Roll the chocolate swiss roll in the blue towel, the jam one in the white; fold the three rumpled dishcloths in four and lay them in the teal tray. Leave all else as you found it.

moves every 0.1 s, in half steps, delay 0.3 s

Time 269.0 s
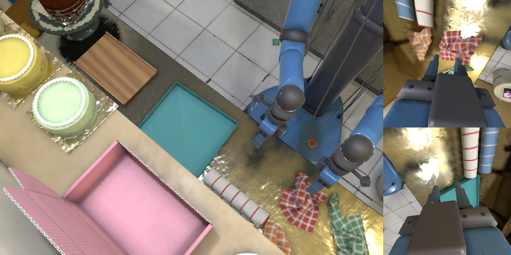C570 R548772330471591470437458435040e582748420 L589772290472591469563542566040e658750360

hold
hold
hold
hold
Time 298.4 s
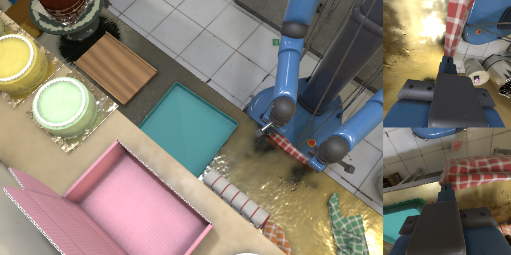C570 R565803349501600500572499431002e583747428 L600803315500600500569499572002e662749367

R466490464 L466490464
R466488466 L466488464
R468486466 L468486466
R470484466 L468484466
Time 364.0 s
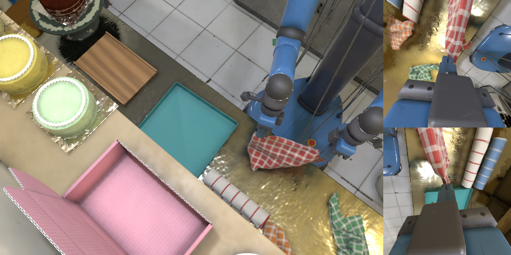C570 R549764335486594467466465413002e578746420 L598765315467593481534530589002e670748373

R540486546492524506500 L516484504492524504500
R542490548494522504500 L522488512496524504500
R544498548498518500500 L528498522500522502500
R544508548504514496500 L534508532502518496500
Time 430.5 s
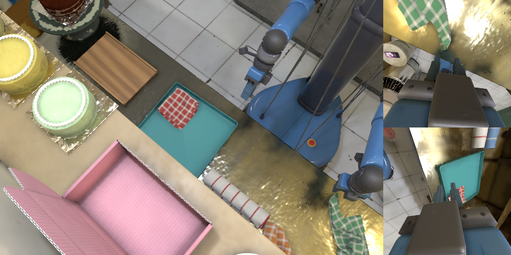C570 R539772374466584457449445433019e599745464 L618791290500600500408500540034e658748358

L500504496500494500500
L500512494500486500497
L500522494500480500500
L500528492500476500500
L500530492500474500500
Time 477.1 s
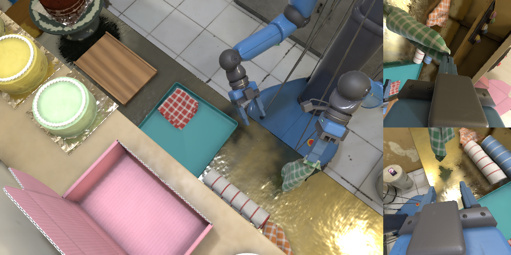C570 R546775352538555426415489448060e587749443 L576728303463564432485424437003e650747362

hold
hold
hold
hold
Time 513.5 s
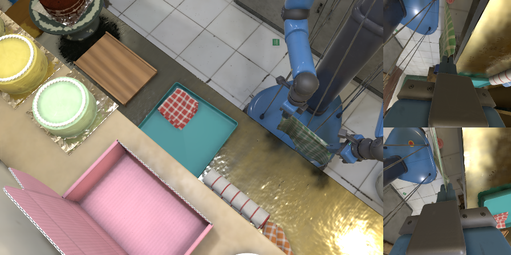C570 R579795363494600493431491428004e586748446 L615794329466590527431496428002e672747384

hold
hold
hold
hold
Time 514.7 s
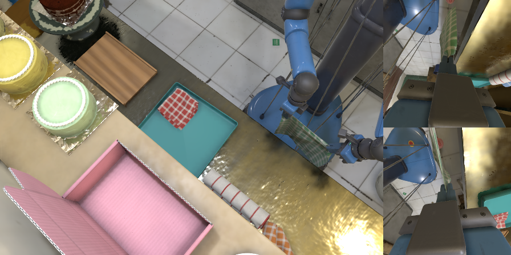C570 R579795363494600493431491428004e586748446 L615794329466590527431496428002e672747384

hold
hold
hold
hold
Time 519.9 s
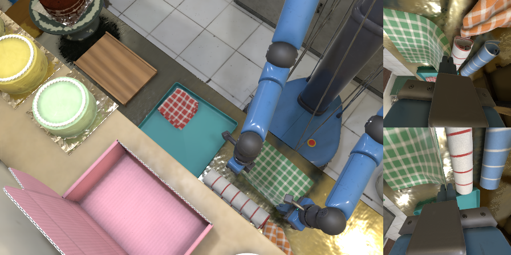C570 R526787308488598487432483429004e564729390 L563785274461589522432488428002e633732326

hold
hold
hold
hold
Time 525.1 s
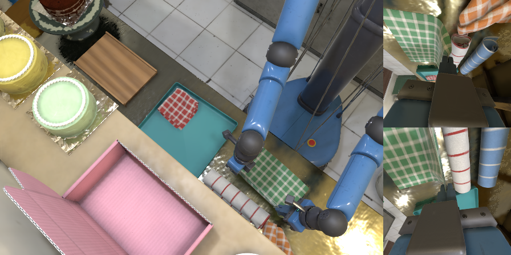C570 R527786309486598486431480431004e565731392 L563785274457587523431485430002e634733326

R528512530494500506500 L530512528504504518500
R530512530492500508500 L532512528504504518500
R530512528492500508500 L530512528504502518500
R526516526492500508500 L528516526502502518500
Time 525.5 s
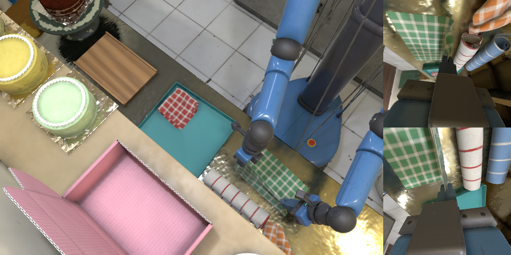C570 R533789316483597483430476432004e571738401 L568788280450582529430481432002e640738331

R524520526492500508500 L528520524500504516500
R524524524492500508500 L526524522498504514500
R522526524492500508500 L524526522498504514500
R522528522492500508500 L524528522498502514500
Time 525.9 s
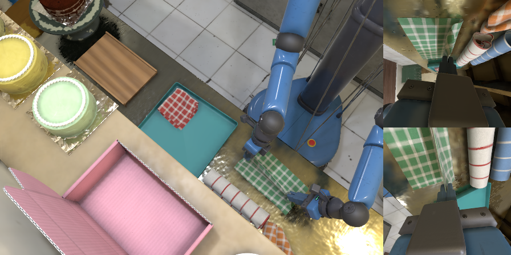C570 R540792323477595477432468434004e576743412 L574791286440573532431473433002e647742338

R522528522492500508500 L524530520498502514500
R522530522494500508500 L522530520498504512500
R520530522494500506500 L522530518498504512500
R518530520494500504500 L520528516498502508500
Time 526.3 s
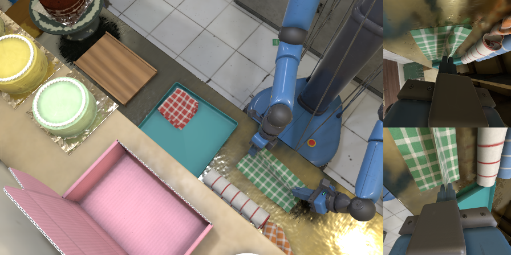C570 R545798328471591472434459436004e581746422 L580797291433566533433464435002e652745344

R516526518496500504500 L520526516496500504500
R512520514 L514518512
R510514512498500502500 L512512508498500502500
L506506502
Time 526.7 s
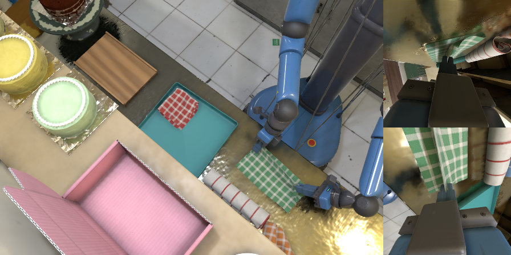C570 R550804332467588467436453439004e583748430 L585804295428561534435458437002e655746347

R500502502 L502502500
hold
hold
hold
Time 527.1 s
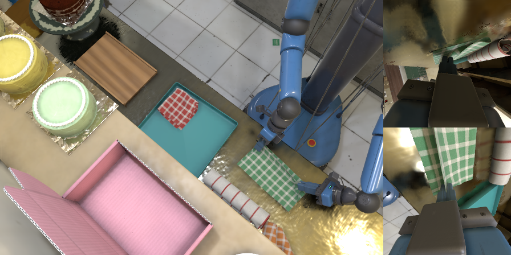C570 R552808334465587466437451439004e584748433 L587807297427560533436456437002e657746349

hold
hold
hold
hold
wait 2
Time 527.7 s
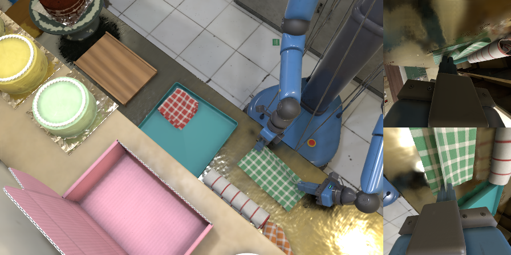C570 R552808334465587466437451439004e584748433 L587807297427560533436456438002e657746349

R500500500500500500516 L502500500500500500518
hold
hold
R500498502
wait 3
L500500500
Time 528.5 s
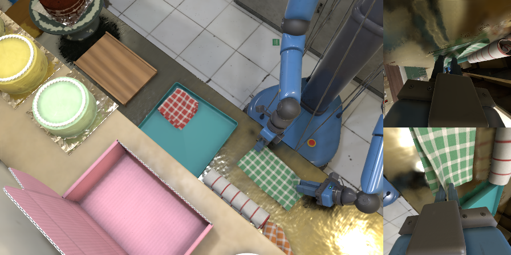C570 R552808334465587466437451439018e584748433 L587807297427560533436456437020e657746349

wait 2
R506492506 L512494498
R512484512 L526490496
R516476518 L534482498
R516468518502500498500 L538472498498498498500
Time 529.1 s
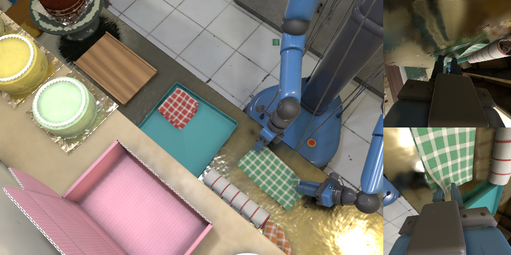C570 R552807334465587466437451439020e584748433 L587807297427560533436456438020e657746349

R514460514506500494500 L536462500494494494500
R510458510510500490500 L530456502492492490500
R504464504510500490500 L518462504490494488500
R502474502508498492503 L510472502488498488503
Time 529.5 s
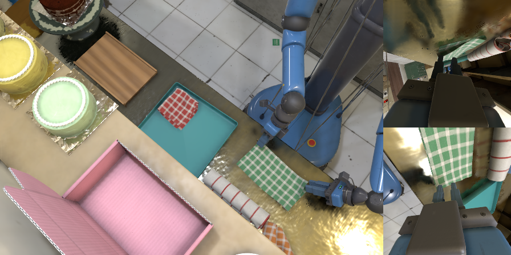C570 R555802338466588467437453439020e585748437 L595802296427561531436456437020e659747352

R500480500508498494500 L504480502486500490500
R500484498506498496504 L502484504486502490504
R500484498506496496500 L502486504486502490500
R500486500508496496500 L502486504484502490500
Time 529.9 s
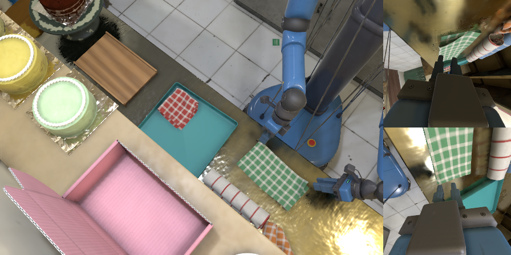C570 R556794339473592473434461435022e584748434 L599794297432570523434456439021e661748360

R498486500506496496500 L500486504482502490500
R498486498506494496504 L500488504482504490504
R500488498506494496500 L500488504482506490500
R500488498506494496500 L500488502482506490500
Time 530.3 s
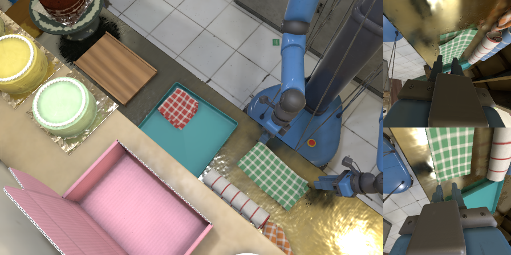C570 R556791339476594477435467432024e584748431 L599791298438577514430454445024e662748364

R498490496506492498500 L500490504480506490500
R496490496506492498504 L498490506478506490504
R496490494506492498500 L496490506478508490500
R496490494506490498500 L496492506478510490500
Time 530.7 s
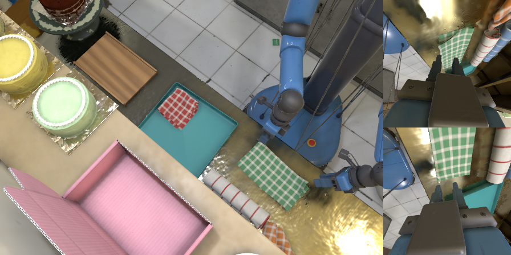C570 R556788338480596480438472427028e583747428 L599789298445583505425453455028e663749367

R496492494506488498500 L496494506476512490500
R496494492506488500504 L494494506474514490503
R494494490504488500500 L494494508474514488500
R494494490504488500500 L492494510474514488500
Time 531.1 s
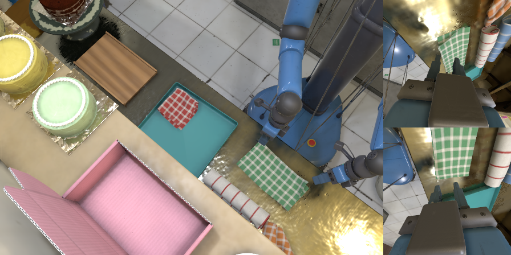C570 R555787337483597483443476422032e582747424 L599787299451587494418452468032e666748371

R492496488504488502500 L490496512472516488500
R490496488504486502503 L490498510472518488504
R490498488504486502500 L490498510474518488500
R492498488504488502500 L490498510476518490500
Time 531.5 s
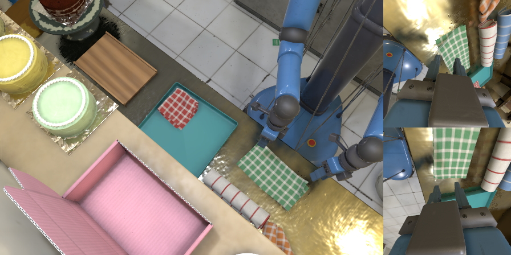C570 R554785335484598485450479416036e580746420 L597786301458589481412455488035e669748375

R492498490502490502500 L492498508482514492500
R494498492502494500500 L494500506488510494500
R498498496500496500500 L496500504492506496500
hold
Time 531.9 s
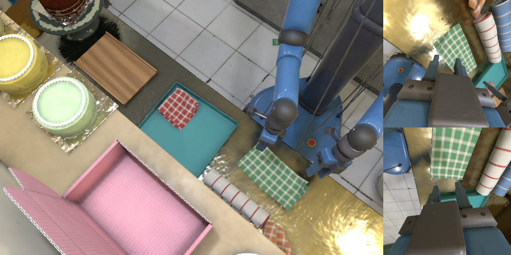C570 R552785332484598486459481411039e579745416 L595785304462587469408462508039e673748377

R500500500
hold
hold
R500500494502494500500 L498500502498502500500
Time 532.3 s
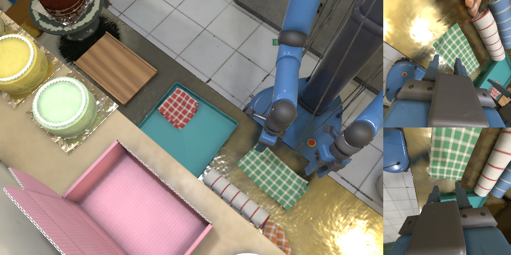C570 R551785331484598486462481410039e579744415 L594785304463587466407465513039e674747377

R502500488504488500503 L496500504496506498503
R502502484504482502500 L494502506496510498500
R502502480504476502500 L492502508494512496500
R504502476506472500500 L490504510492512496500
R504504476506472500500 L490506510492512496505
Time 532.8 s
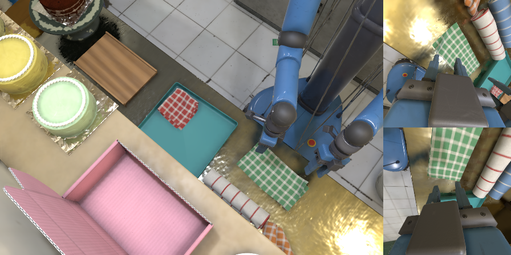C570 R551785330485598487466482408039e578744414 L594786305462586466407466516039e674747378

R504504476504474502500 L490508510492514494500
R504504476504474502503 L488508512494514494500
R504506476504474502500 L488508512494514496500
R506508476504474500500 L488508512492514496500
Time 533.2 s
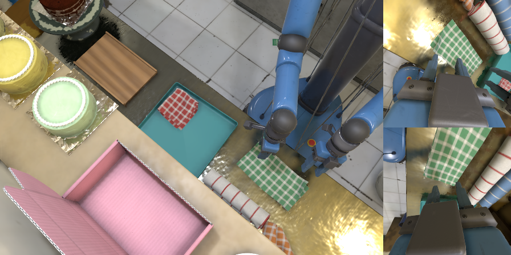C570 R552786325487598488485486402042e578742409 L592786306462585465408469526044e675747377

R506508476504472500500 L488510512492514494500
R504508478504472502500 L488510514492514494503
R504508478504474502500 L486510514492514494500
R506508478504474500503 L486510514494514494500
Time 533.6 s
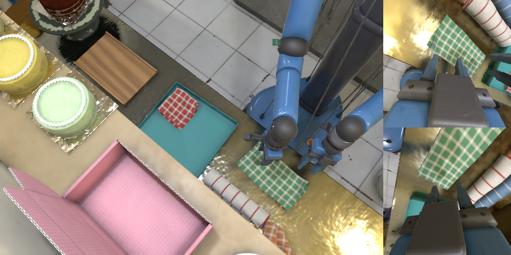C570 R553787320488599489505489401045e577740404 L589788309461585464411475537044e676747377

R506508476504474500500 L486512512494516494500
R506510474504472502500 L484512514492516494500
R508512472504468502500 L478512516490518492500
R510516472506466500500 L474514518490520492500
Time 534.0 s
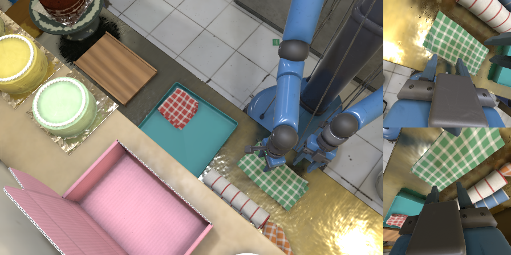C570 R554789315490599490526493404045e576737398 L586791312461585464414482548047e676747376

R510518470506466500500 L474518520492522492500
R508520470504468502500 L474518518492520490500
R508524476502472502500 L476520514492518492500
R506526480502476500500 L478522510494516494500
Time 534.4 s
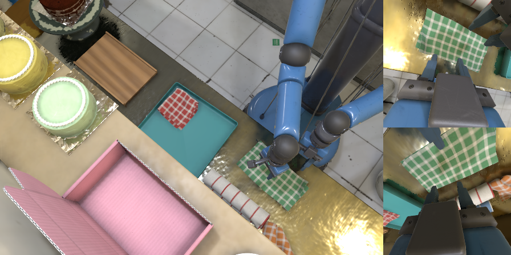C570 R555792309491599492548497412048e576733392 L582794315461584463421490560047e675748374

R504530488502484500500 L484526504496510496500
R502532494500492500500 L488528500498504498500
R502538498 L488532494500502500500
R502538498 L490534490
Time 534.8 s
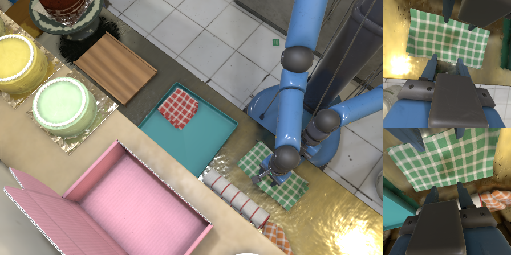C570 R557798303492599493566500425048e575728385 L576799319461585463430499571047e672748371

R500532500 L492530492
R500524500 L494520494
R500512500 L498510496
hold
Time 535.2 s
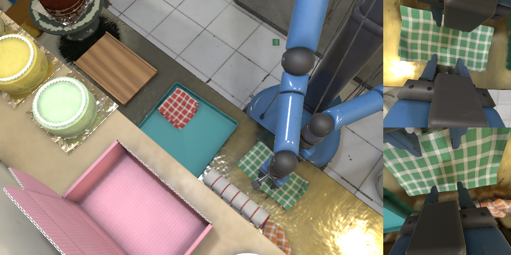C570 R557806302492599493569500427048e575725381 L574806317461585464432500573047e669748370

hold
hold
hold
hold
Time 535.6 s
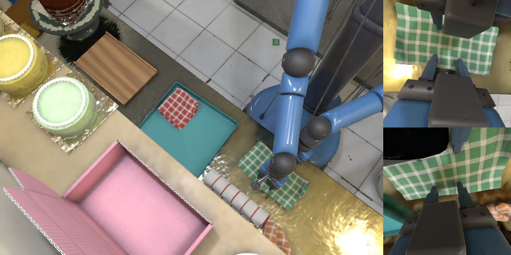C570 R557809302492599493569500427048e575723380 L573809316461585464432500573047e668748370

R500502500 L500500500
R500504500 L498502500
R500504500
R500502500500500500476 L500502500500500500477
L500500500
